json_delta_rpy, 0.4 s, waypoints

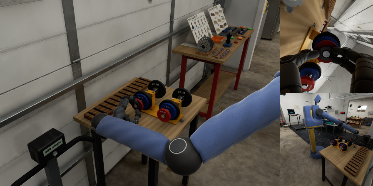R 335 -922 105, -94 -33 0, 15 -43 89, 35, tips 0 -32 159, 15 26 160, -15 26 160. Base. Camera 985 -24 831, -52 -69 -50, -80 60 1

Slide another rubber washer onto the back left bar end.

{"arm": {"position": {"x": -9.0, "y": -3.1, "z": -0.1}, "rotation": {"roll": -0.4, "pitch": -0.3, "yaw": 0.0}, "grip": 0.13, "thumb": {"thumb_x": 0.0, "thumb_y": 6.4, "thumb_z": -2.1}, "index": {"index_x": 0.0, "index_y": -5.7, "index_z": -2.5}, "middle": {"middle_x": 0.0, "middle_y": -5.7, "middle_z": -2.5}}}
